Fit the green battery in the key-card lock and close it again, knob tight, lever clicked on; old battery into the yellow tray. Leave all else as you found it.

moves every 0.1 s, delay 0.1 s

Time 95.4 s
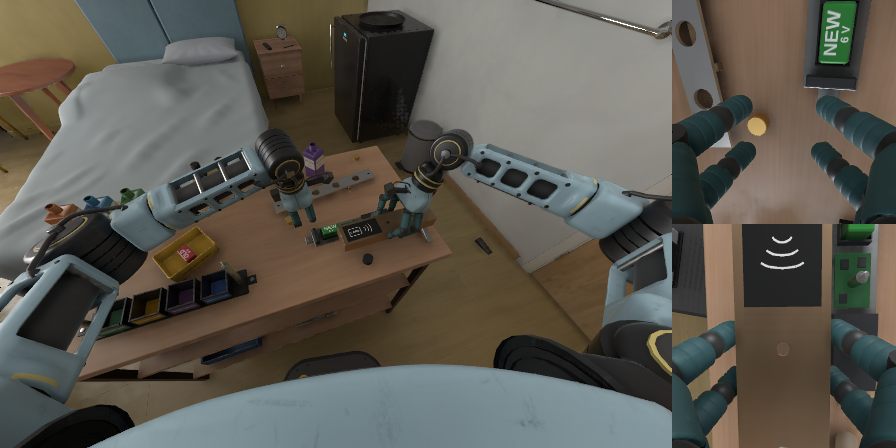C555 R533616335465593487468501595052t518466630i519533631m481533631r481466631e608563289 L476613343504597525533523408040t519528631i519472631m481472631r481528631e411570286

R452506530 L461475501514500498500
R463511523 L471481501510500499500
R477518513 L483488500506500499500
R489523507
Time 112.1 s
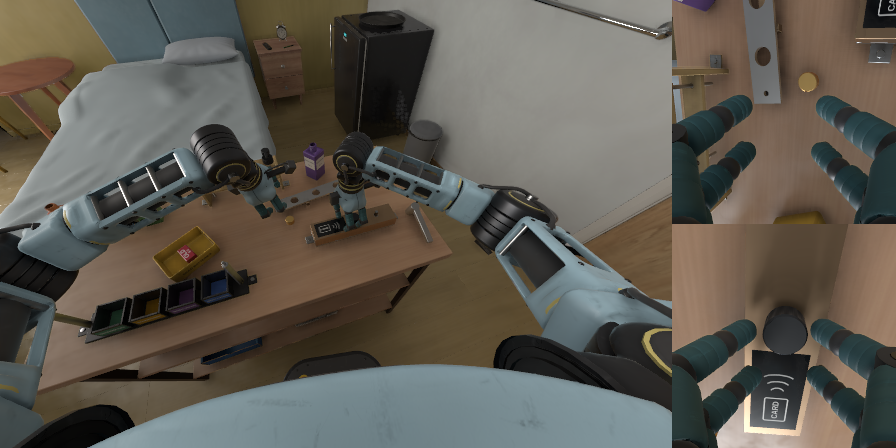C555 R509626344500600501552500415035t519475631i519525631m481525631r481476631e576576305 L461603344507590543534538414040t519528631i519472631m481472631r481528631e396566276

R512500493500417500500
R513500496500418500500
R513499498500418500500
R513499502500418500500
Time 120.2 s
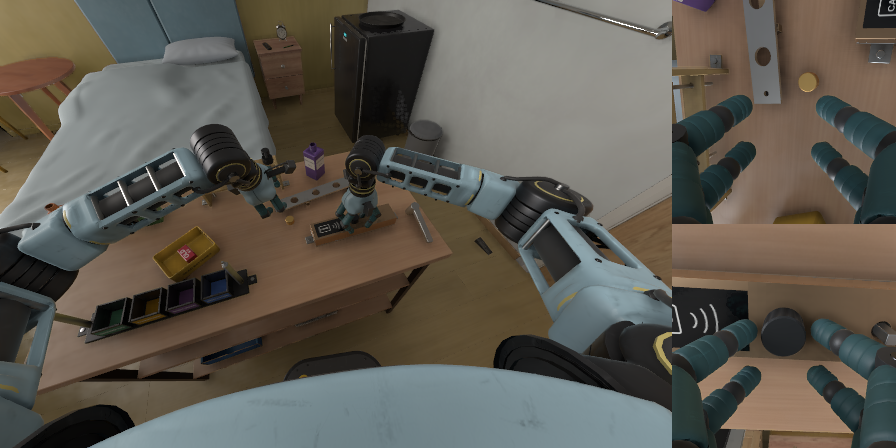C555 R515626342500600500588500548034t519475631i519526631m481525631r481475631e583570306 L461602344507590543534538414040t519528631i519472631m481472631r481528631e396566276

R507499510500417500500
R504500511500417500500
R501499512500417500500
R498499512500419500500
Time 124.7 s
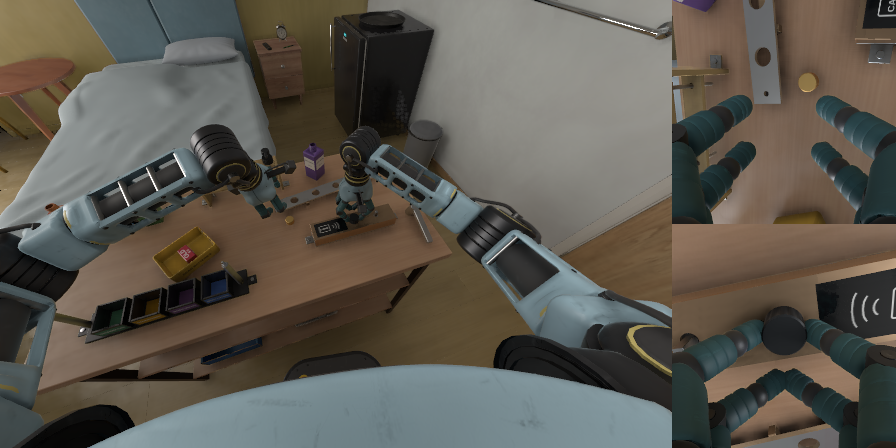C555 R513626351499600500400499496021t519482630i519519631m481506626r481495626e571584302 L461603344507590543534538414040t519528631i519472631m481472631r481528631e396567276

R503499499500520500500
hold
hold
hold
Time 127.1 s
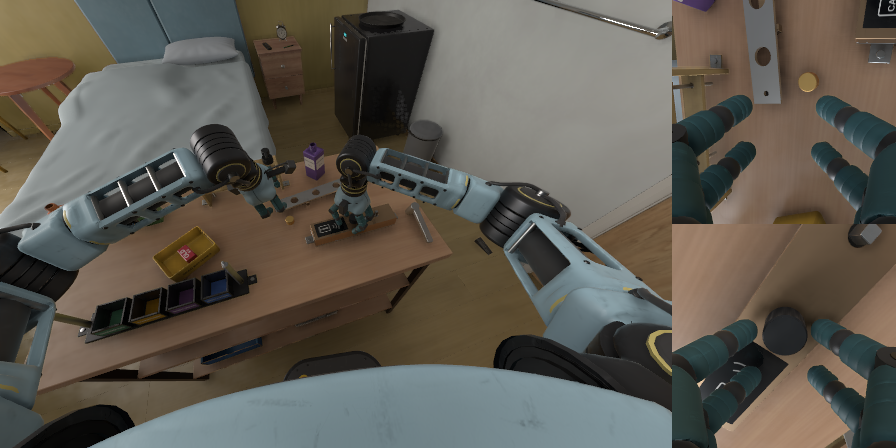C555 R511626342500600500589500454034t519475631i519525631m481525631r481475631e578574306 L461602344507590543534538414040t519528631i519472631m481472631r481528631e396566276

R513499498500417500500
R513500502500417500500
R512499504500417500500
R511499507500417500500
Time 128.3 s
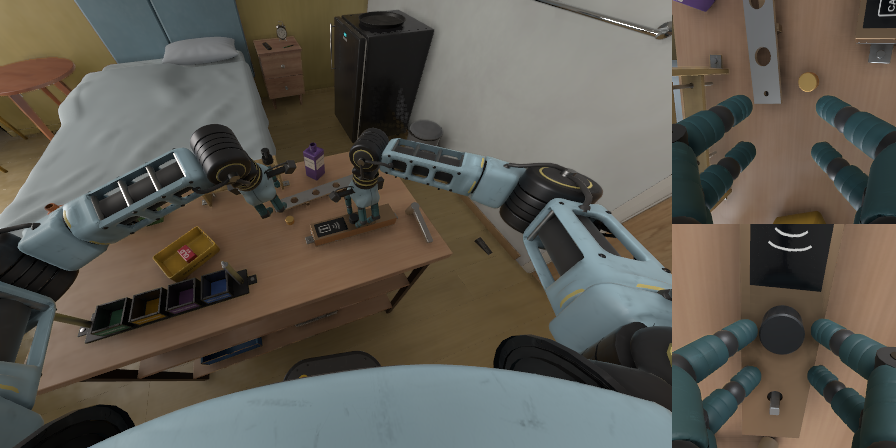C555 R517626348500600500451500587034t519475631i519525631m481525631r481475631e582565307 L461602344507590543534538414040t519528631i519472631m481472631r481528631e396566276

R499499501500480500500
hold
hold
R500500499
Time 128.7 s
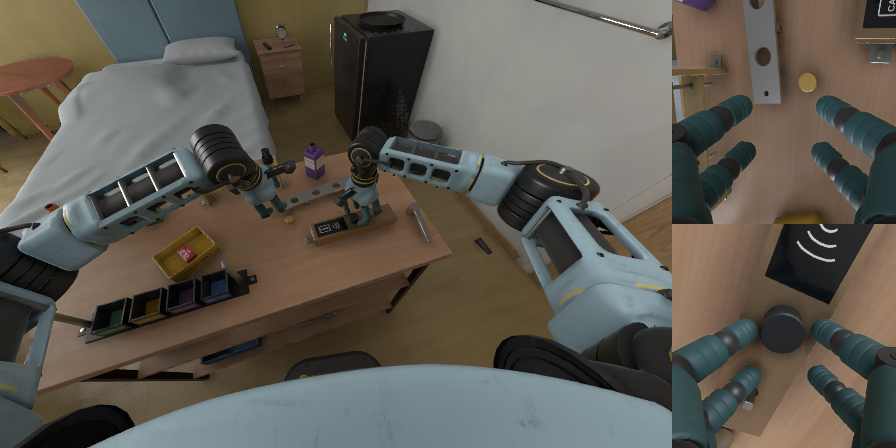C555 R516626349500600500432500573034t519475631i519525631m481525631r481475631e581564308 L461602344507590543534538414040t519528631i519472631m481472631r481528631e396566276

hold
Rt500505500i500494500m500495500r500504500
R500499499500501500500t500509500
R500499499500503500500t500504500i500494500m500495500r500504500
R501499498501506500500t500499500i500494500m500495500r500504500
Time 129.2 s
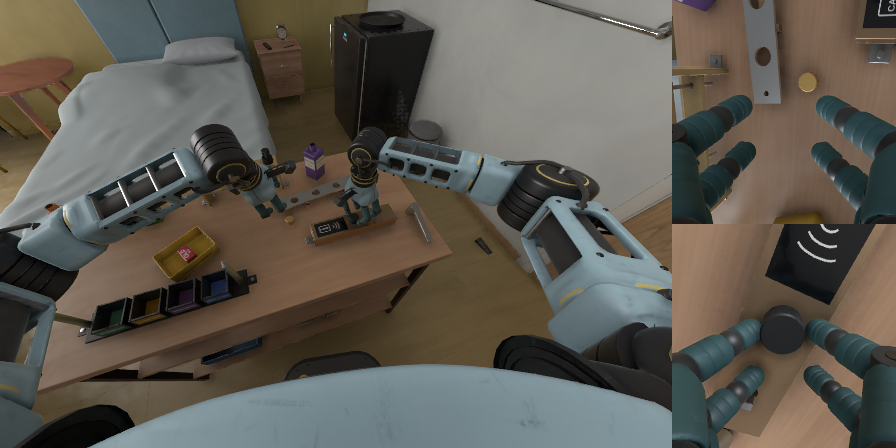C555 R516626349500600500432500573025t519480631i519521631m481521631r481478631e581564308 L461602344507590543534538414040t519528631i519472631m481472631r481528631e396566276

R501499498501511500500i500499500m500495500r500504500
R502500496500521500500r500504500
R503500494500533500500t500501500i500497499m500499500r500501500
R504500491500550500500t500509497i500486495m500490496r500510496
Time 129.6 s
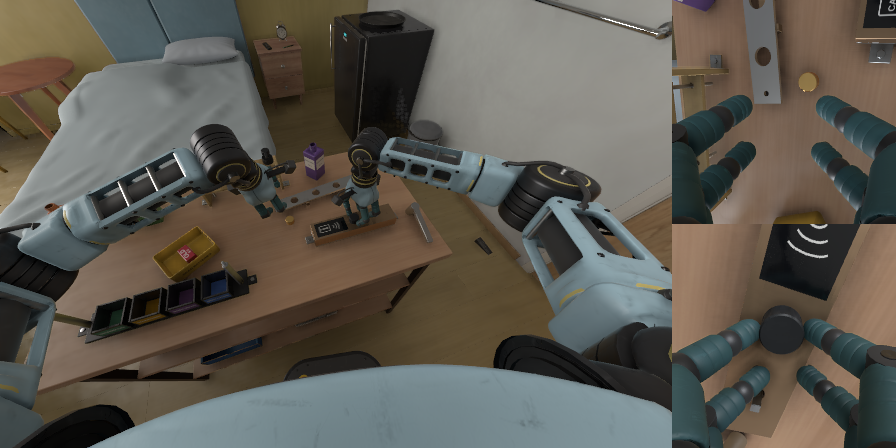C555 R517626349500600500443500582026t519478631i519520632m481517631r481482631e581564308 L461603344507590543534538414040t519528631i519472631m481472631r481528631e396566276

R503499489500565500500t500516495i500475490m500480491r500520492
R501499487500575500500t500519492i500469484m500474486r500525487
R499499486500579500500i500470485m500482490r500518490e503512495
R496499486500581500500t500519493i500470485m500485492r500515492
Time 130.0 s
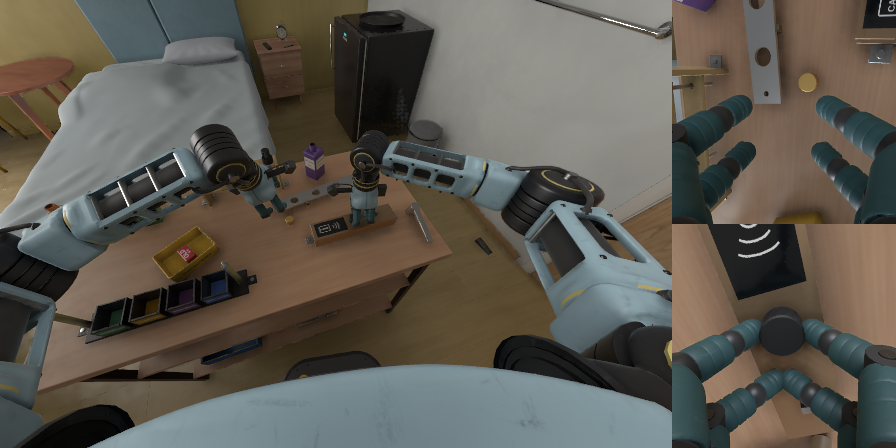C555 R517626346500600500505500600021t519480630i519518631m481505626r481494626e583566307 L461602344507590543534538414040t519528631i519472631m481472631r481528631e396566276

R494499488500582500500
R491499489500583500500
R489499491500583500500
R488499494500583500500
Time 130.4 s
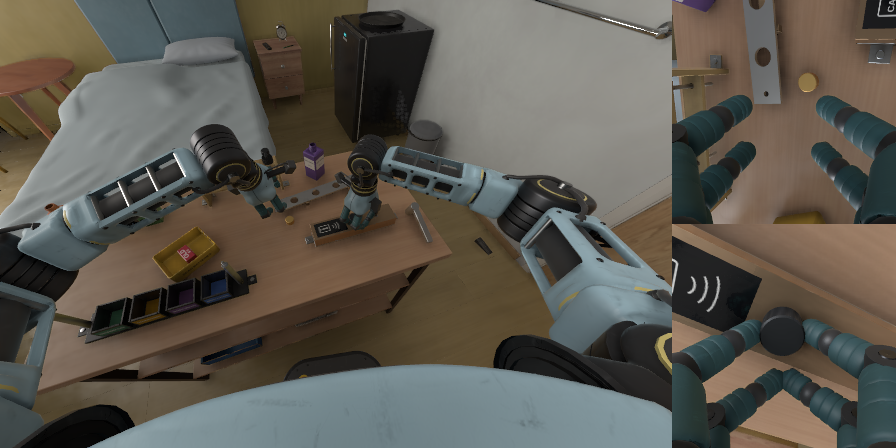C555 R516626342500600500579500562021t519480630i519518631m481505626r481494627e583569306 L461603344507590543534538414040t519528631i519472631m481472631r481528631e396566276

R487499497501582500500
R486499500501582500500
R487499502501582500500
R488499505500582500500
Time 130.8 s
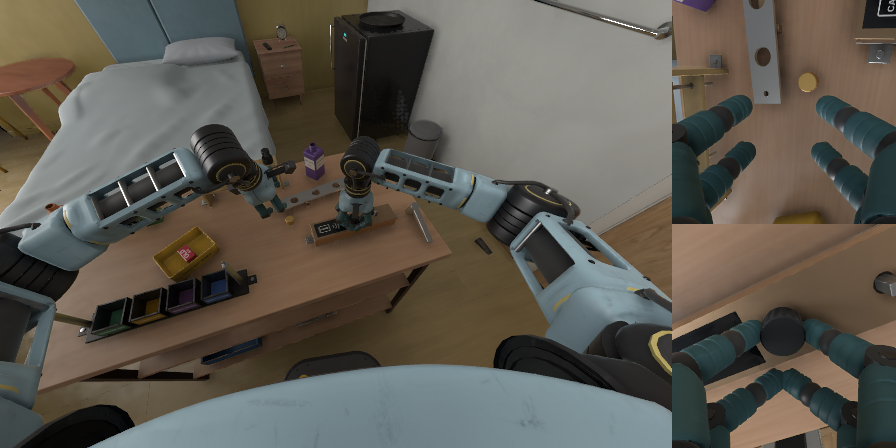C555 R512626342500600500598500480021t519481630i519518631m481505626r481494627e580573306 L461603344507590543534538414040t519528631i519472631m481472631r481528631e396567277

R489499508500582501500
R491499510501583500500
R494499511501583500500
R497499512501583500500
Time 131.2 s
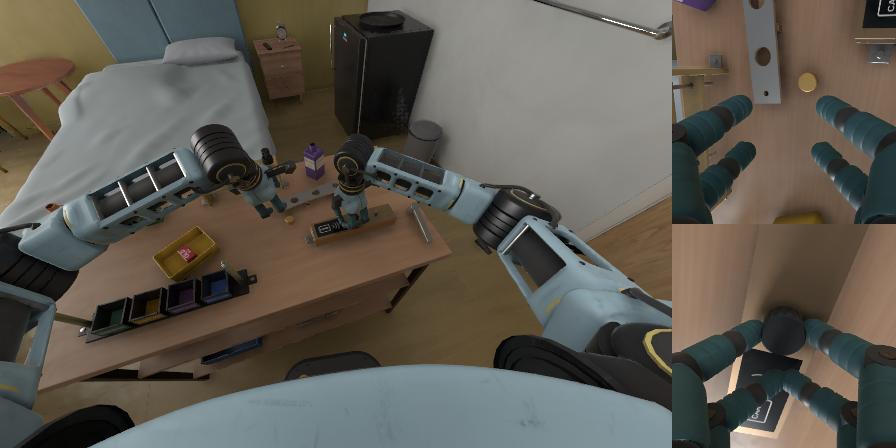C555 R509627344500600500548499412021t519481630i519518631m481505626r481494627e576576306 L461603344507590543534538414040t519528631i519472631m481472631r481528631e396567277

R499499513501582500500
R502499513501582500500
R505499512500582500500e491512496
R508499510500582500500
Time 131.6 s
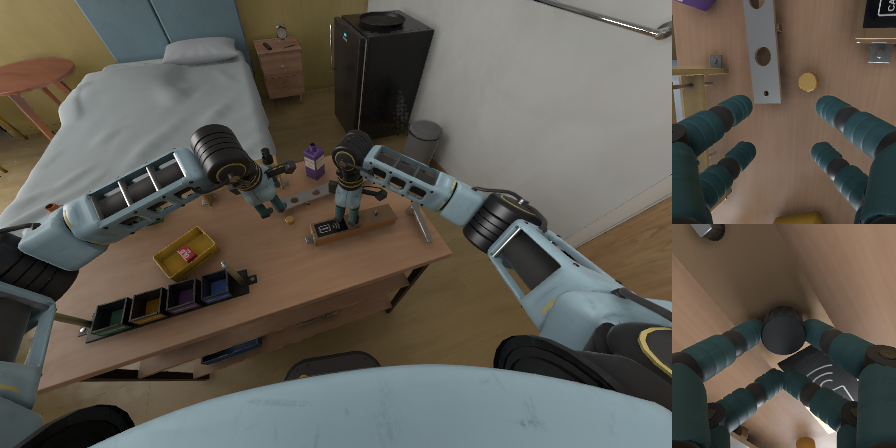C555 R509627348500600500464500407021t519481630i519518631m481505626r481494627e572578305 L461603344507590543534538414040t519528631i519472631m481472631r481528631e396567276

R510499509500582500500
R511499506500582499500
R512499504500580499500
R512499502501570499500i500468484
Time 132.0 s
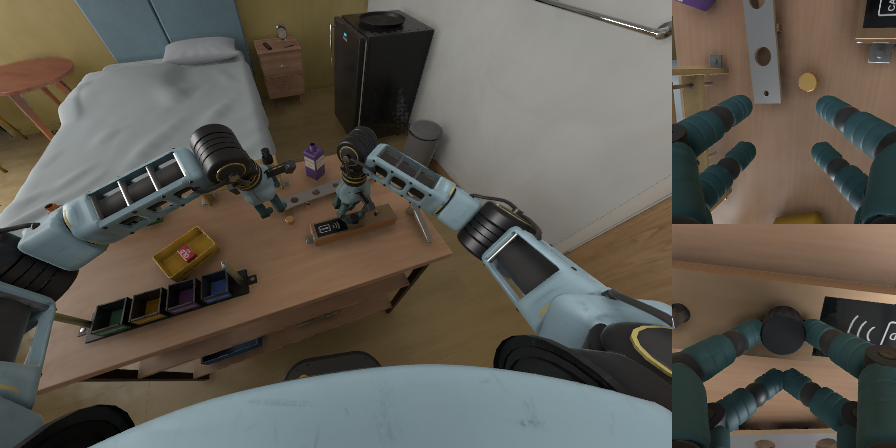C555 R511626350500600500406500467021t519481630i519518631m481505626r481494627e571582303 L461602344507590543534538414040t519528631i519472631m481472631r481528631e396566276

R510499500501556500500
R507499499501537500500
R504499499500520500500
hold
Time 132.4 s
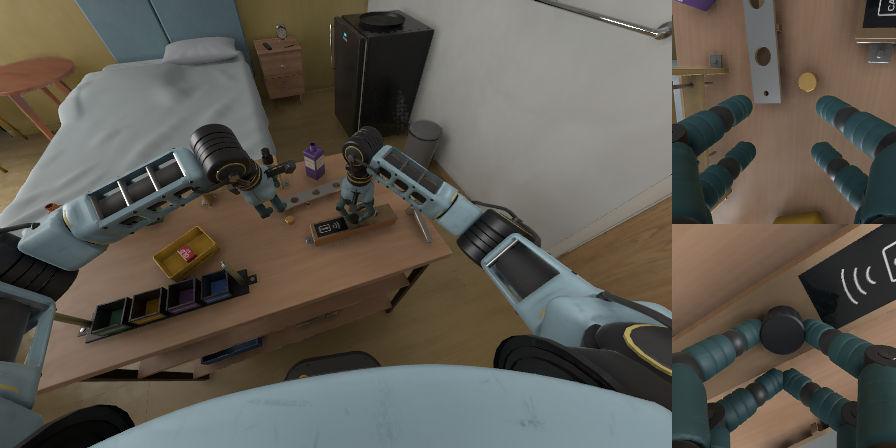C555 R514626351500600500403500523021t519481630i519518631m481505626r481494627e572585302 L461602344507590543534538414040t519528631i519472631m481472631r481528631e396566276

hold
hold
hold
R500499500500497500500t500514495i500476489m500489494r500511494
R499499500500492500500t500505498i500491497m500496498r500504498
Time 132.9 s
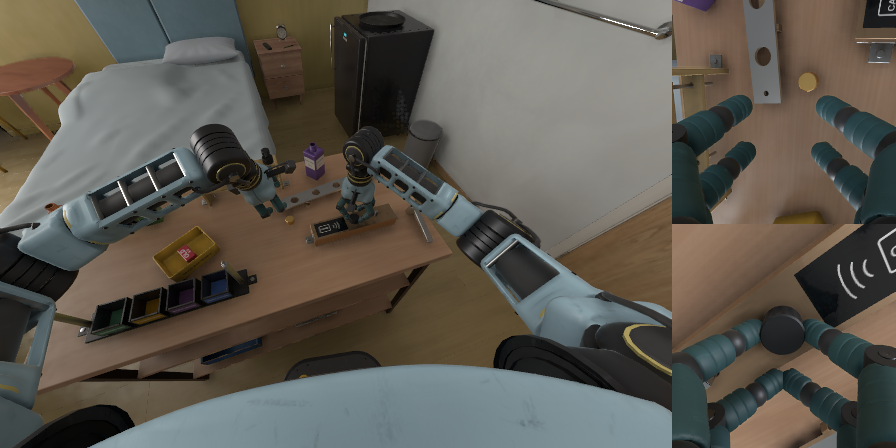C555 R514626351500600500404500528021t519481630i519518631m481505626r481494627e572586301 L461602344507590543534538414040t519528631i519472631m481472631r481528631e396566276

R497499500500481500500t500499500i500501500m500501500r500499500
R495499500500467500500t500497500i500503500m500503500r500497500
R493499499500449500500t500495500i500505500m500505500r500495500
R490500497500435500500t500494500i500507499m500513502r500488502
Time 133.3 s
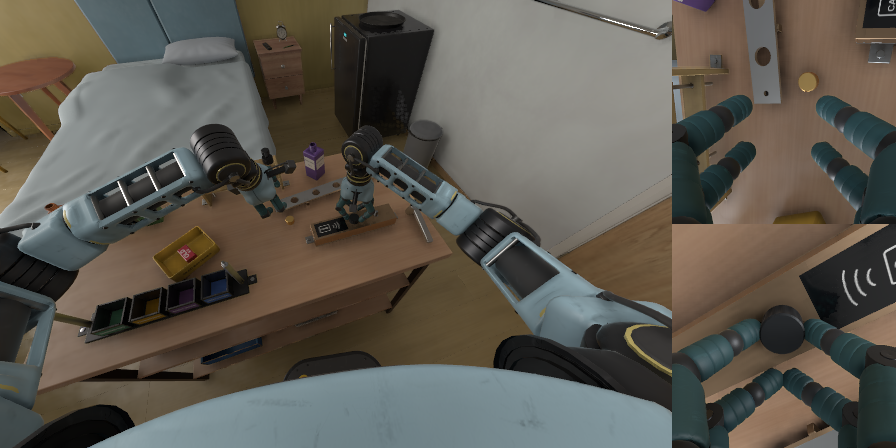C555 R513626351500600500401500513025t519478631i519520632m481506627r481492627e571585302 L461602344507590543534538414040t519528631i519472631m481472631r481528631e396566276

R489499495500425500500t499496500i500505499m500515503r500487503
R490500492500420500500t499500500m500513503r500488503
R491499491500418500500i500501500m500509502
R493499488500417500500i500500501m500505502r500495502
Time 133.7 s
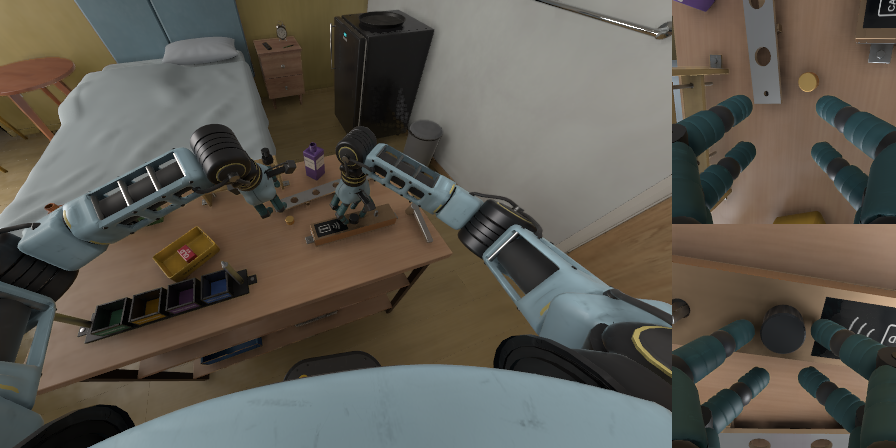C555 R510626350500600500417500444036t519473631i519526631m481520629r481480629e571581304 L461602344507590543534538414040t519528631i519472631m481472631r481528631e396566276

R495499487500417500500i500499500e505492503
R498499486500417500500e507493502
R501500486500417500500
R503499487500417500500
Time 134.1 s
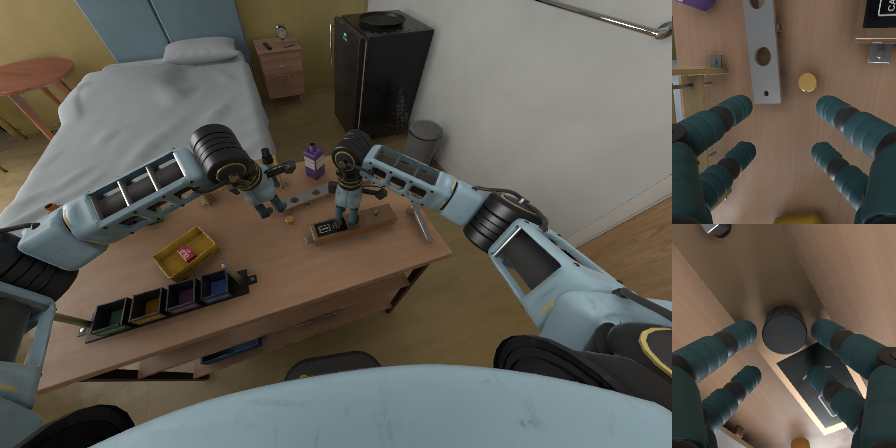C555 R508626346500600500489500401034t518475631i519525631m481525631r481475631e573578305 L461602344507590543534538414040t519528631i519472631m481472631r481528631e396566276

R506499488500417500500
R509500489500418500500
R510500491499418500500
R512500493499417500500
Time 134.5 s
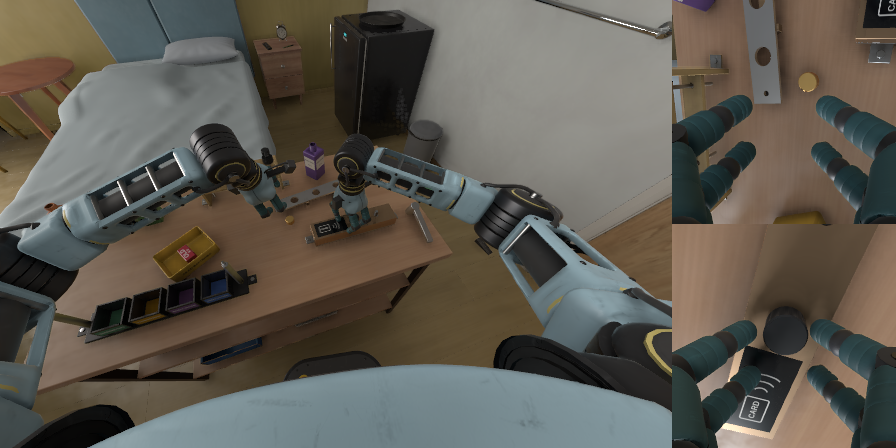C555 R510626343500600501569500428034t518475631i519525631m481525631r481475631e577575306 L461602344507590543534538414040t519528631i519472631m481472631r481528631e396566276

R513499496499417500500
R513499498500417500500
R513499501500417500500
R512499504500417500500
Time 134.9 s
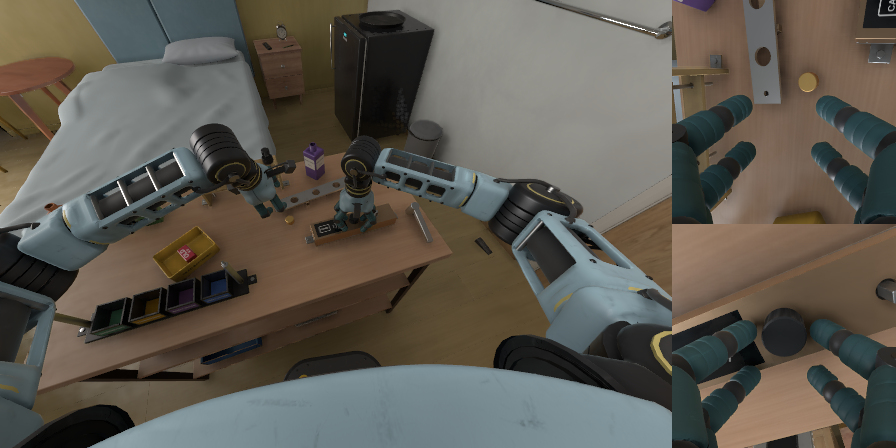C555 R513626342500600500600500507034t518475631i519525631m481525631r481475631e581571306 L461602344507590543534538414040t519528631i519472631m481472631r481528631e396566276

R511499507500417500500
R509499509500417500500
R507500510500417500500
R504500512500417500500
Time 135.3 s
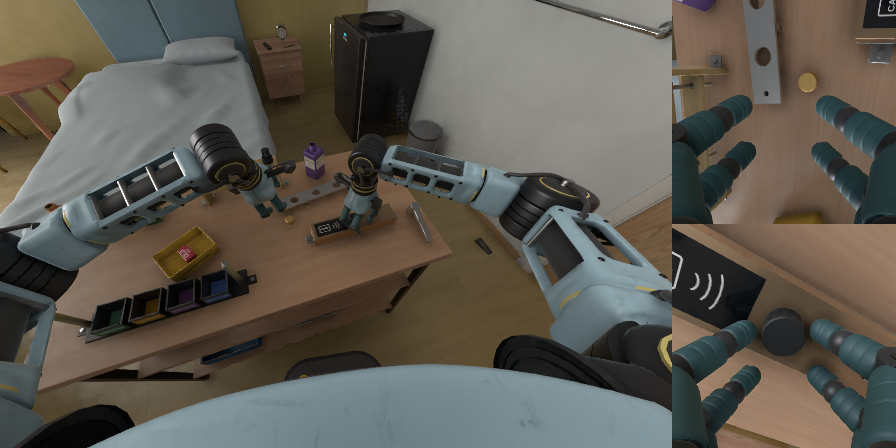C555 R517626343500600500559500581034t518475631i519525631m481525631r481475631e583568306 L461602344507590543534538414040t519528631i519472631m481472631r481528631e396566276

R501499512500417500500
R499499512500419500500
R497499510500430500500
R497499507500444500500
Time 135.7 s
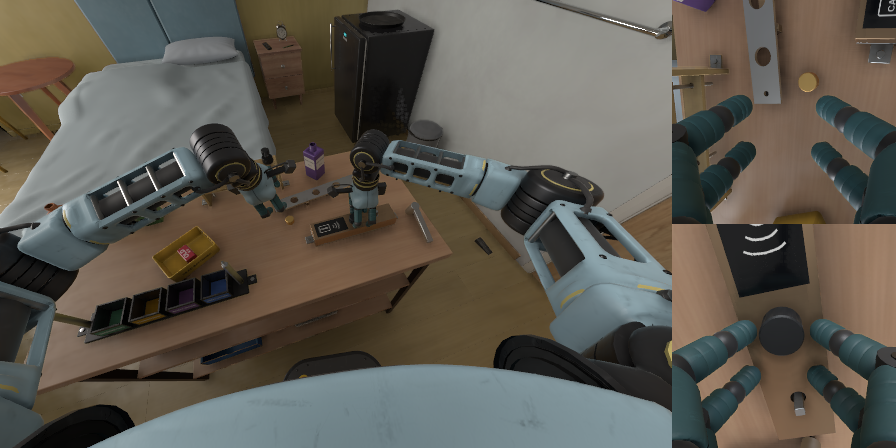C555 R517626347500600500476500597034t518475631i519525631m481525631r481475631e583565307 L461602344507590543534538414040t519528631i519472631m481472631r481528631e396566276

R497499504500463500500
hold
hold
hold
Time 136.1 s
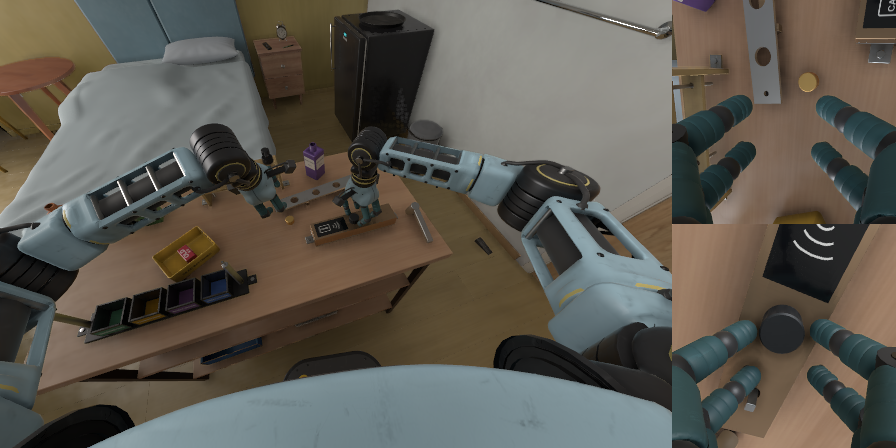C555 R516626349500600500433500575034t518475631i519525631m481525631r481475631e581564308 L461602344507590543534538414040t519528631i519472631m481472631r481528631e396566276

hold
hold
R500499499500501500500t500505501i500496501m500495500r500506500
R500499499500503500500t500510501
R501499498500506500500t500504500i500495500m500495500r500506500
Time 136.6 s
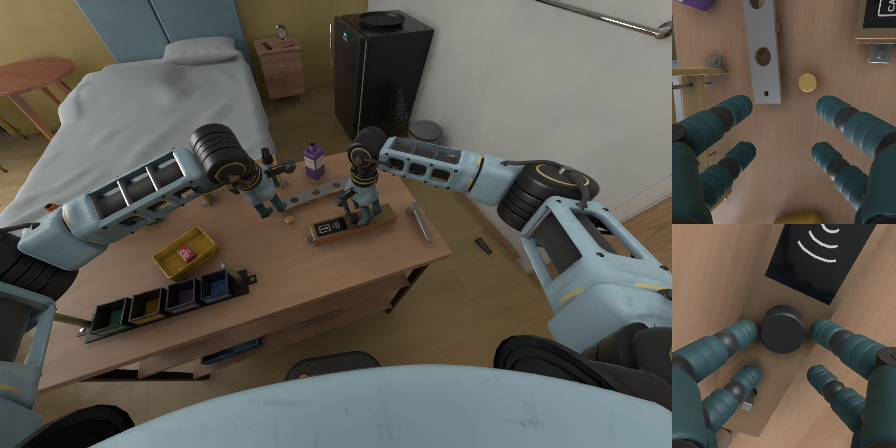C555 R516626349500600500432500573032t518476631i519524631m481524631r481476631e581564308 L461602344507590543534538414040t519528631i519472631m481472631r481528631e396566276

R501500497501511500500t500500499i500494500m500495500r500506500
R502500496501521500500t500503498i500498499m500498499r500502499
R503500495500533500500t500518494i500478491m500479491r500521491
R503499492500547500500t500530486i500461477m500463477r500537477
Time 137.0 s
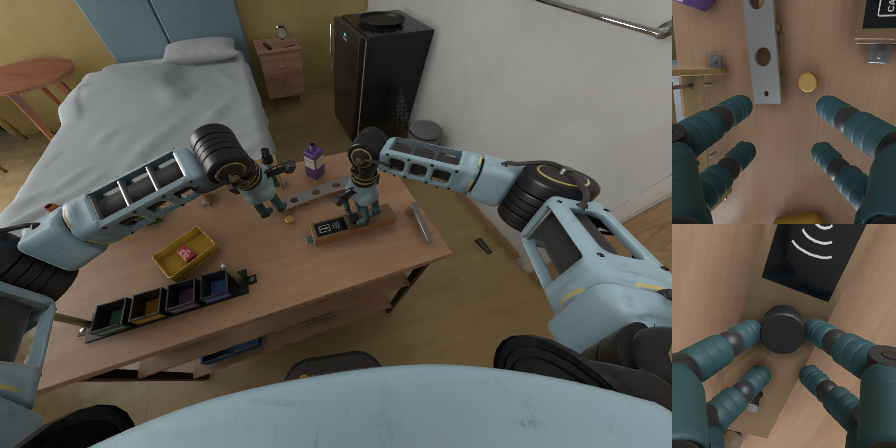C555 R517626349500600500439500579025t518479631i519520632m481518631r481483631e581564308 L461602344507590543534538414040t519528631i519472631m481472631r481528631e396566276

R503499490500559500500t500537478i500452463m500457465r500543465
R500499488500567500500t501535479i500454464m500468474r500531473
R498499488500571500500t501533481i500455467m500470477r500529476
R496499488500573500500t501532483i500456469m500472479r500528478
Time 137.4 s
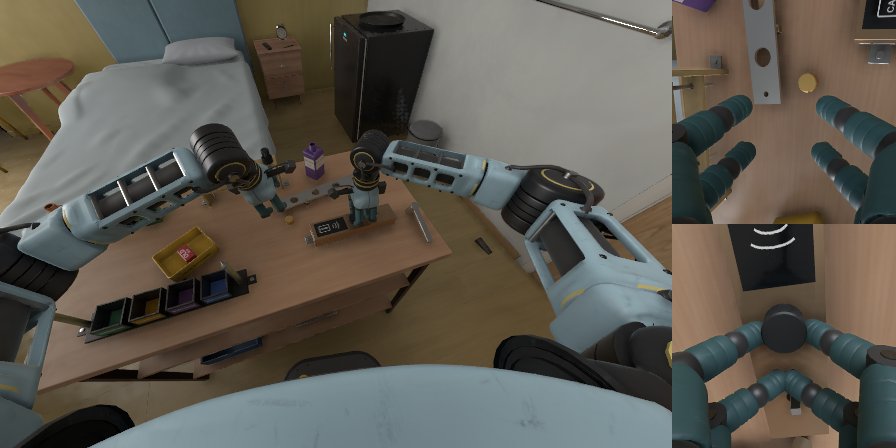C555 R518626346500600500489500599020t518482630i519518631m481505625r481496626e583565307 L461602344507590543533538414040t519528631i519472631m481472631r481528631e395566276

R494499489500573500500t500531483i500457470m500472480r500527479
R492499491501574500500t500531484i500457471m500473480r500527480
R490499492501574500500i500458472m500473481
R489499494501574501500
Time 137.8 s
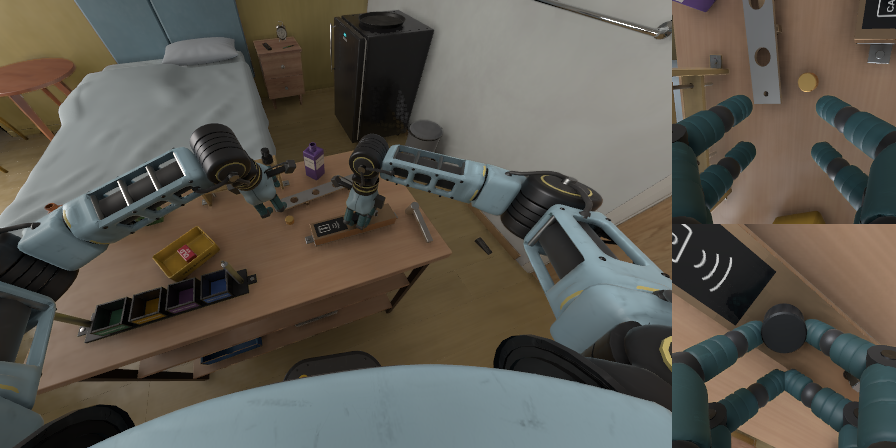C555 R517627343501600500561500580020t518482630i519518631m481505626r481496626e583568306 L461602344507590543534539414040t519528631i519472631m481472631r481528631e396566277

R489499496501572501500t501530484m500474481r500526481e491513499
R490499498500563501500t501529485i500459473m500474482
R491499500500552500500m500475482r500525482
R494499501500535500500
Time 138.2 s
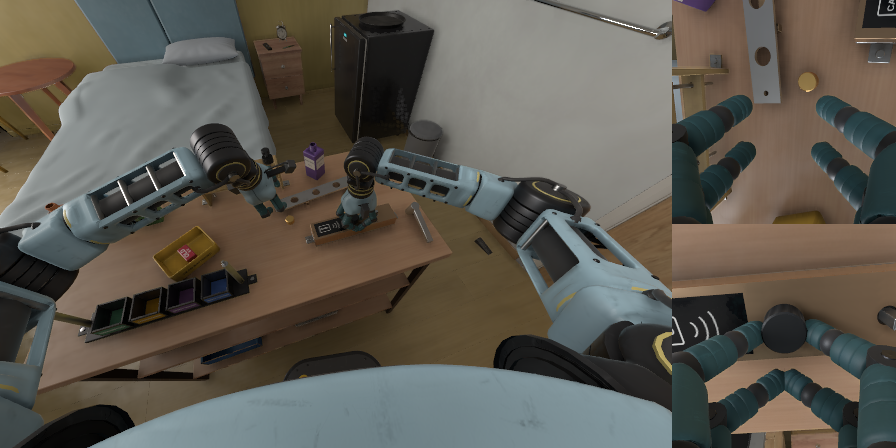C555 R514627341500600500599500517020t518482630i519518631m481505626r481495626e582571306 L461602344507590543534538414040t519528631i519472631m481472631r481528631e396566277

hold
hold
hold
hold
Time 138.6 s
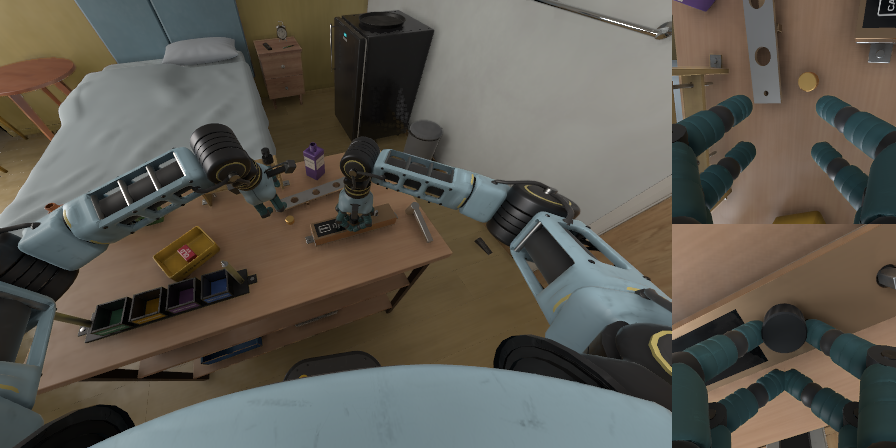C555 R512627341500600500599500487020t518482630i519518631m481505626r481495626e580573306 L461602344507590543534538414040t519528631i519472631m481472631r481528631e396566277

hold
R499499502501507500500t500532483i500456468m500471478r500529478
R498499502501515500500t500534480i500453464m500468474r500531474
R497499502501521500500i500453463m500468473r500532473
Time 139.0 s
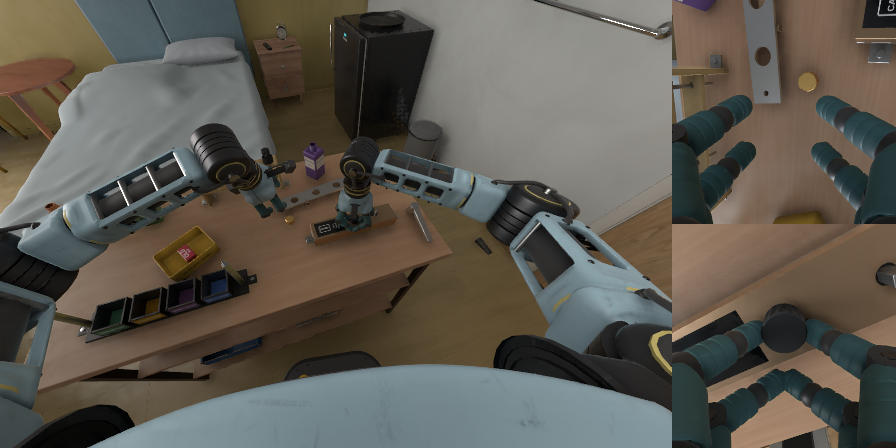C555 R512627341500600500599500485020t518482630i519518631m481505626r481495626e580573306 L461602344507590543534538414040t519528631i519472631m481472631r481528631e396566277

R497499502500524500500t501534480i500452462
R497499503500524500500
R497499503500524500500
R497499503501525501500
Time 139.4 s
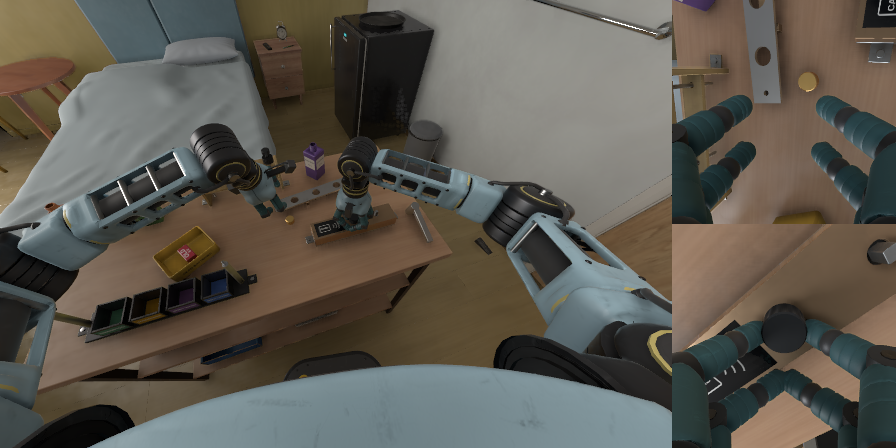C555 R511627341500600500593499463020t518482630i519518631m481505626r481496626e579573306 L461602344507590543534538414040t519528631i519472631m481472631r481528631e396566277

R498499503501525501500
R498499504501525500500
R498499504501525500500
R498499504500525500500
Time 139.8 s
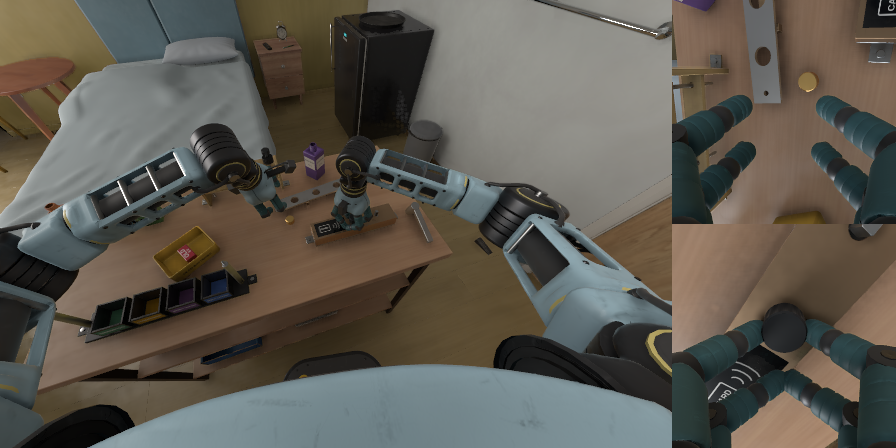C555 R510627342500600500581500441020t519482630i519518631m481505626r481496626e578574306 L461602344507590543534538414040t519528631i519472631m481472631r481528631e396566277

R499499504500525500500
R499499504500525500500
R499499504501525500500
R500499504501525500500
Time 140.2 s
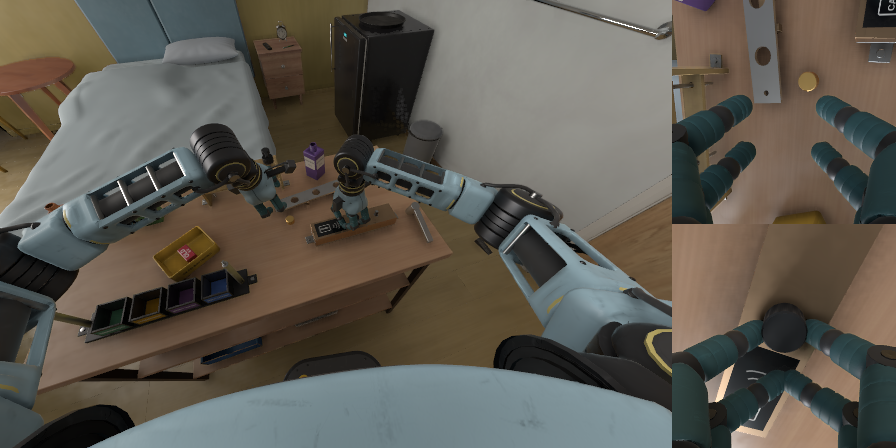C555 R509627343500600499563500422020t519483630i519518631m481505626r481496626e576575306 L461602344507590543534538414040t519528631i519472631m481472631r481528631e396566277

R500499504501525500500
R500499504501525500500
R500499504500525500500
R501499504500525500500
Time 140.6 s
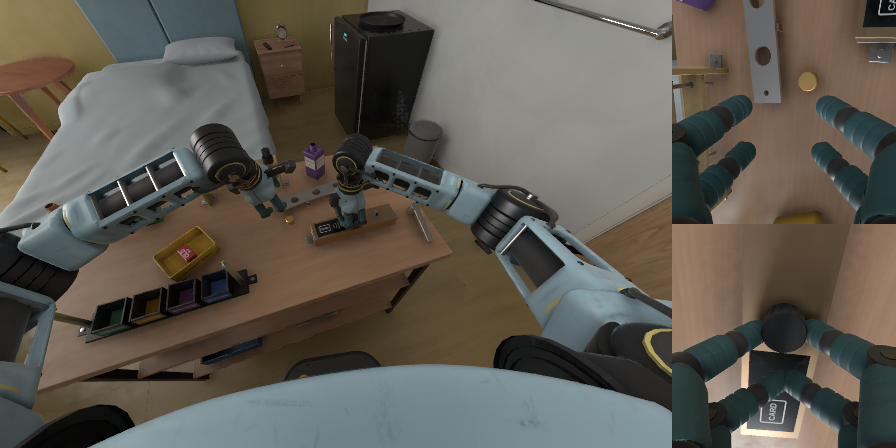C555 R509627344500600500541500409020t518482630i519518631m481505626r481496626e575576306 L461602344507590543534538414040t519528631i519472631m481472631r481528631e396566277

R501498504500526500500
R501499504501526500500
R502499504501525500500
R502499504501525500500
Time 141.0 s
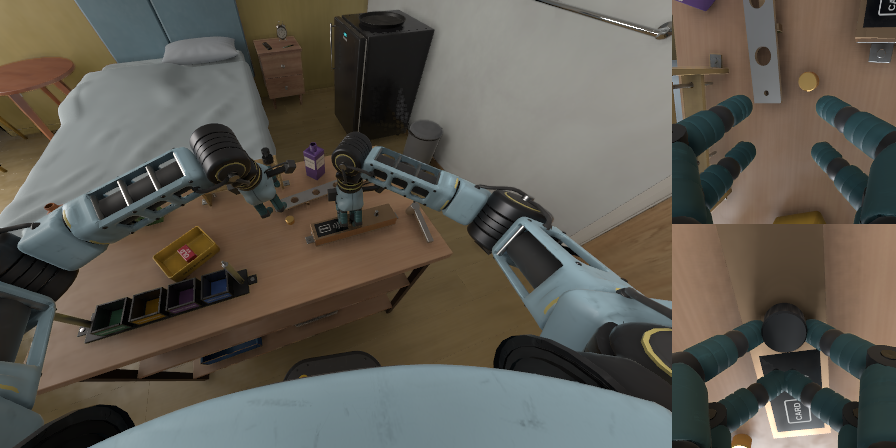C555 R508627345500600500515500401020t518482630i519518631m481505626r481496626e574577306 L461602344507590543534538414040t519528631i519472631m481472631r481528631e396566276

R502498504500525500500
R502498504500525500500
R503499504500525500500
R503499503500526500500
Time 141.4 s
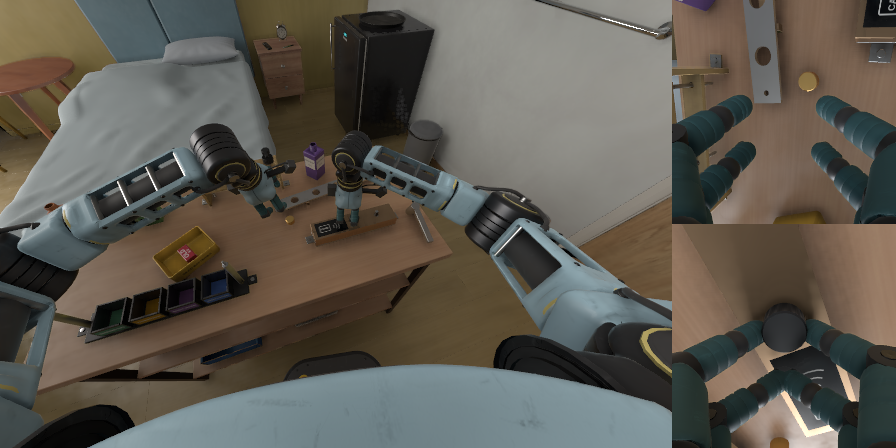C555 R508627347500600500489500401020t518483630i519518631m481505626r481496626e573578305 L461602344507590543534538414040t519528631i519472631m481472631r481528631e396566276

R503499503500525499500
R503499502500521499500
R503499501500516499500
R501498501501512500500
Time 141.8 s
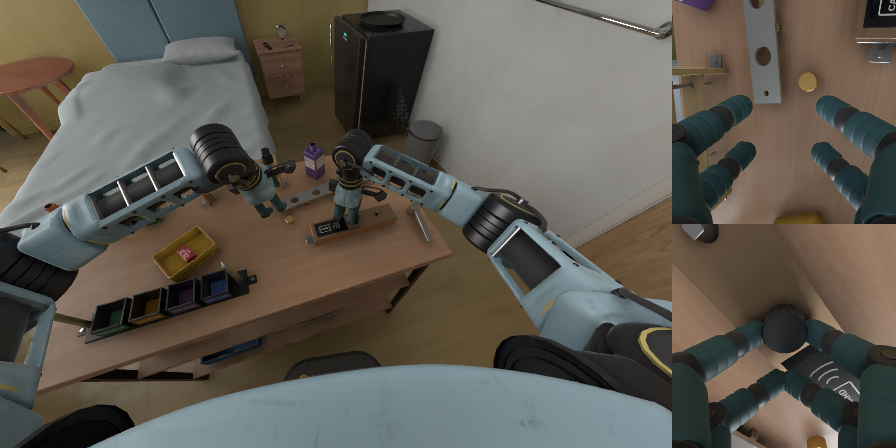C555 R509627348500600500465500406020t518482630i519518631m481505626r481496626e572578305 L461602344507590543534538414040t519528631i519472631m481472631r481528631e396566276

R501498501501510500500
R501498501501509500500
R501499501500509500500
R501499501500509500500
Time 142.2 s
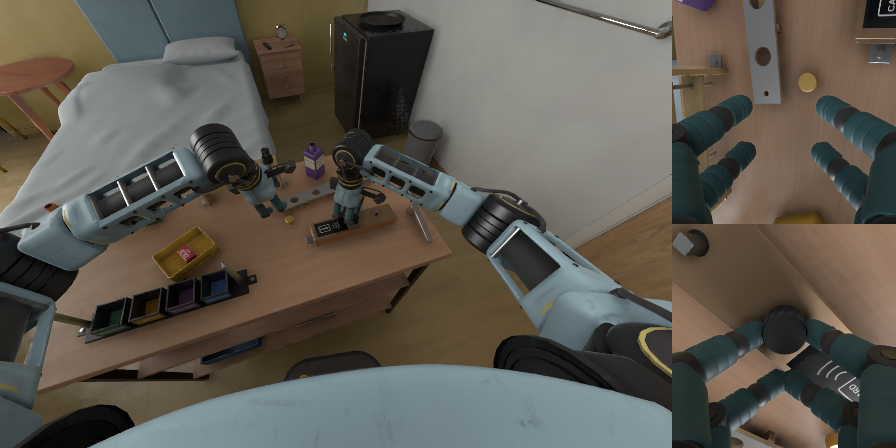C555 R509627348500600500455500411020t518483630i519518631m481505626r481496626e572579305 L461602344507590543534538414040t519528631i519472631m481472631r481528631e396566276

R501499501500509500500
R501499500500510500500
R501498500500510500500i500452461
R501499500500509500500
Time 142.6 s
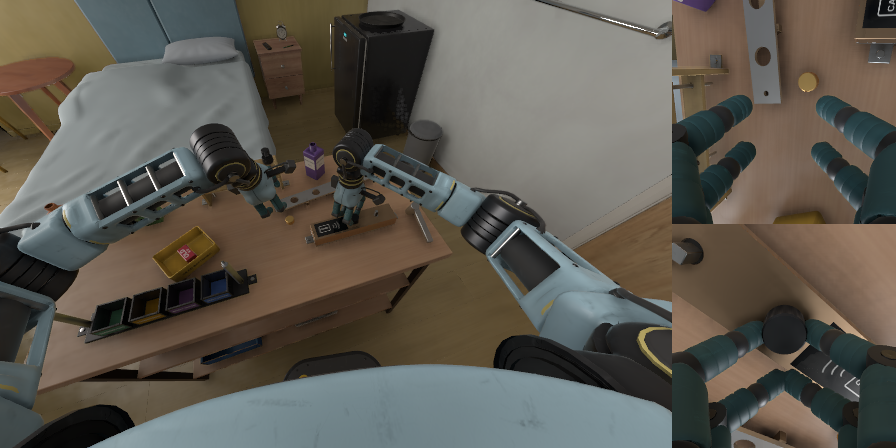C555 R509627349500600500447500415020t518483630i519518631m481505626r481496626e572579305 L461602344507590543534538414040t519528631i519472631m481472631r481528631e396566276

R501499500500509500500
R501499500501509500500
R500499499500500500500
hold
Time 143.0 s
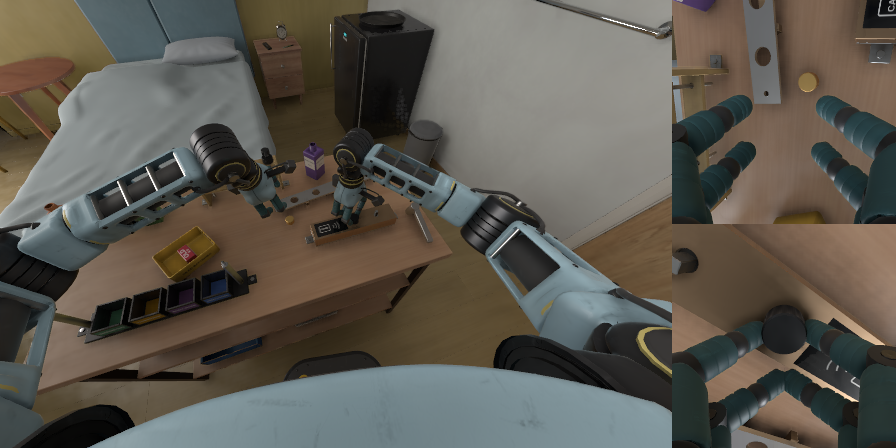C555 R509627349500600500440500420020t518482630i519518631m481505626r481496626e572579305 L461602344507590543534538414040t519528631i519472631m481472631r481528631e396566276

hold
hold
hold
Rt501533482i500454463m500469475r500531474
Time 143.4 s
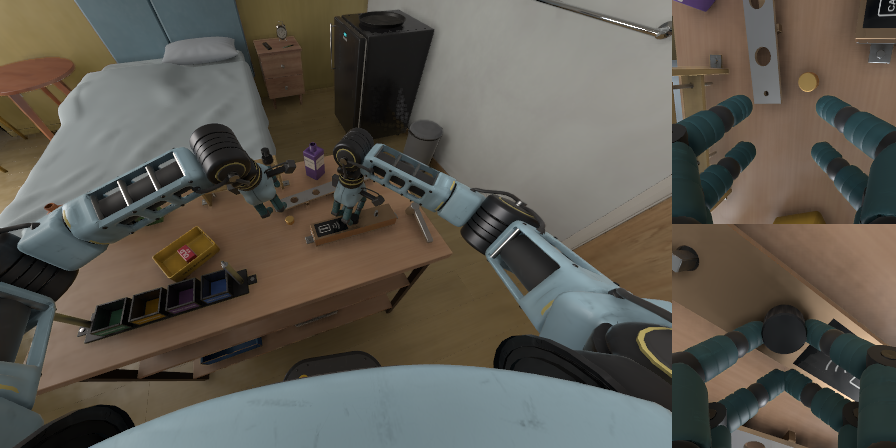C555 R509627349500600500443499418020t518482630i519518631m481505626r481496626e572579305 L461602344507590543534538414040t519528631i519472631m481472631r481528631e396566276

Rt500517494i500473487m500483490r500517490
Rt500499500i500501500m500501500r500499500
Rt500498500i500502500m500502500r500498500
Rt500496500i500504500m500504500r500496500
Rt501491500i500509500m500513502r500486502
Rt501489500i500510500m500516503r500484503
Rt501495500i500505500m500516504r500484504
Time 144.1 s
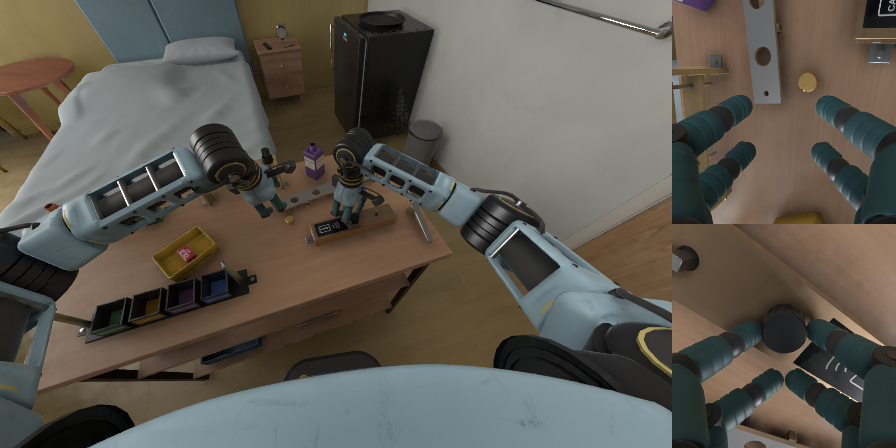C555 R509626349500600500442500418030t518477631i519523631m481510627r481490627e572579305 L461602344507590543534538414040t519528631i519472631m481472631r481528631e396566276

Rm500511503r500489503
Rm500507502
Rr500496501
R501499499
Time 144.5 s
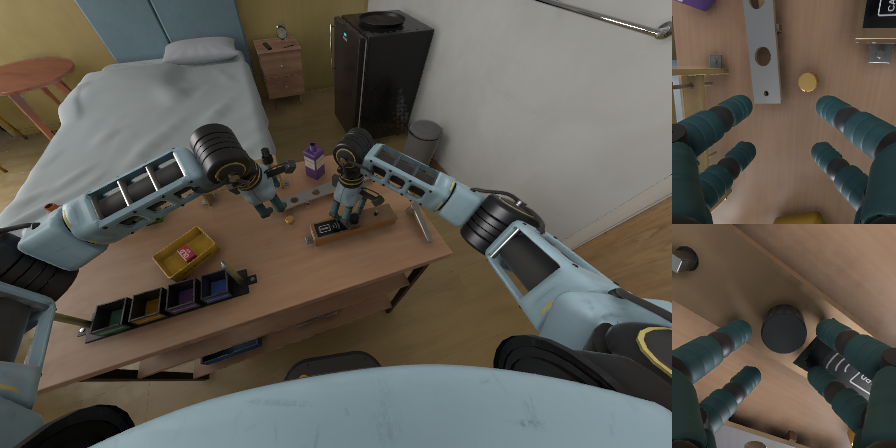C555 R509626349500600500442500419041t519472631i519529631m481526631r481474631e572579305 L461602344507590543534538414040t519528631i519472631m481472631r481528631e396566276

hold
R501498499m500501500
hold
R500494499
R500487499
R502479499500493499500
